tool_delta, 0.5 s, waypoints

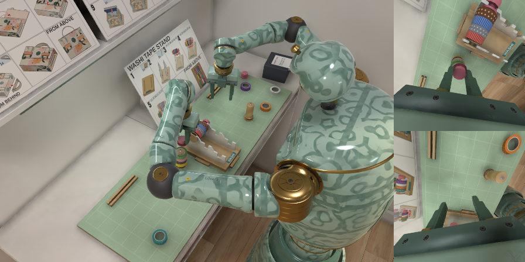R 101 906 1037, 0 100 0, 99 0 -15, 60. L -46 903 810, 0 100 0, 94 -1 -35, 28. Base. Camera 1048, 0 73 68, 100 0 0

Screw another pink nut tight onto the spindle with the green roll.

R500500500500500500500 L507493503500500480472 B500500500
